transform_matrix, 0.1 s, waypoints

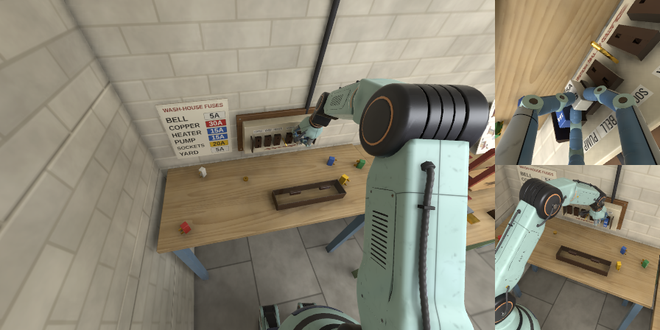R 674 -70 1011, 45 5 -89, 88 15 45, 18, tips 0 -12 143, 18 8 145, -18 7 146. Base. Head -3 48. Camera 50 206 1535, 67 -3 -75, -4 -100 0
matrix: -0.159 0.880 0.448 0.674 0.987 0.153 0.052 -0.070 -0.023 0.450 -0.893 1.011; gripper: 0.018; thumb: 0.000 -0.012 0.143; index: 0.018 0.008 0.145; middle: -0.018 0.007 0.146
base: 0.000 0.000 0.000
head: -0.044 0.842

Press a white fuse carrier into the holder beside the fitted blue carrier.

matrix: -0.159 0.880 0.448 0.673 0.987 0.152 0.051 -0.070 -0.023 0.451 -0.892 1.011; gripper: 0.021; thumb: 0.000 -0.015 0.143; index: 0.018 0.009 0.145; middle: -0.019 0.008 0.146
